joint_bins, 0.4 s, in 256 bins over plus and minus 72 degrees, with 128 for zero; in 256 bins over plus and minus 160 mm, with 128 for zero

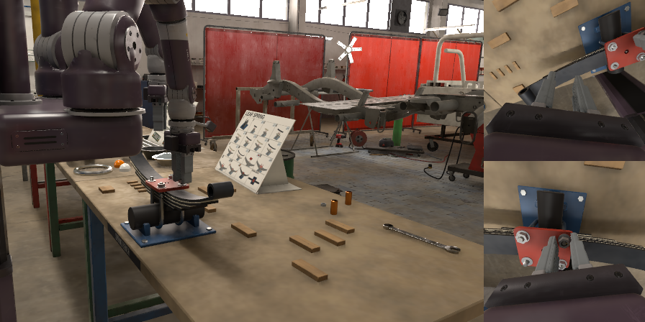R joints -47 34 38 87 0 22 -149, 320 92 152, 0 0 -100, 28 -96 0, 24. L joints 21 0 46 105 -1 29 127, 338 297 265, -1 0 -100, -55 -84 0, 32. Torso joints 863. Base. Camera -115 -913 425, 51 83 -20, 85 -52 2

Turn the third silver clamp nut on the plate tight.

128 128 128 128 128 128 127 0 128 128 128 128 128 128 128 86 128 128 128 128
